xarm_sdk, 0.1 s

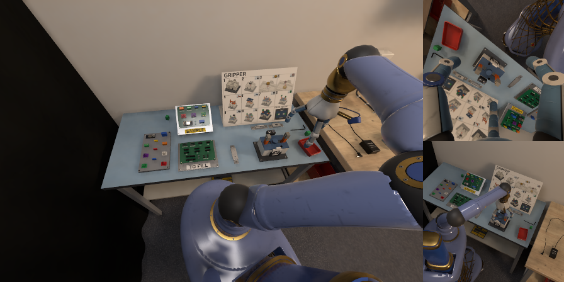R 156 -375 260, 0 0 -100, 25 97 0, 127, tips 0 -72 147, 62 36 147, -62 36 147. Base. Camera 4 116 700, 51 -28 -81, -48 -88 0
arm.set_servo_cartesian([155.7, -374.7, 260.1, 179.8, -0.2, 165.7])
arm.set_gripper_position(760)
arm.move_thumb(0.0, -71.6, 146.9)
arm.move_index(61.9, 35.7, 147.1)
arm.move_middle(-61.9, 35.7, 147.1)
base.move(0.0, 0.0, 0.0)

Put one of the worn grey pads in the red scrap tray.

arm.set_servo_cartesian([165.3, -380.0, 256.2, 180.3, -0.2, 154.4])
arm.set_gripper_position(664)
arm.move_thumb(0.0, -64.8, 147.0)
arm.move_index(53.1, 30.8, 147.1)
arm.move_middle(-53.1, 30.8, 147.1)
